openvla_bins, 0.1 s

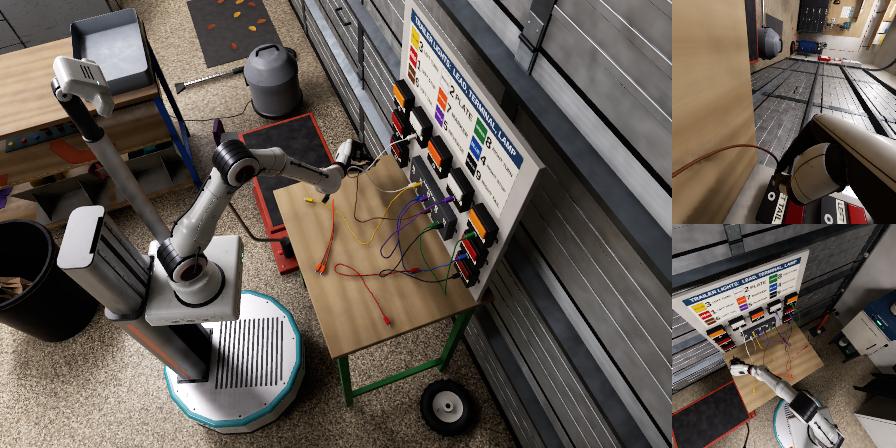R 130 -241 1870, 85 -2 53, -34 -78 52, 0, tips 21 53 176, 23 81 179, 9 64 89, -14 61 79, -31 59 72. Base. Camera 1564, -5 -53 -85

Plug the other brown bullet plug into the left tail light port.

138 126 130 128 128 128 1 128 128 128 128 128 128 128 128 128 128 128 128 128 128 128 128 128 128
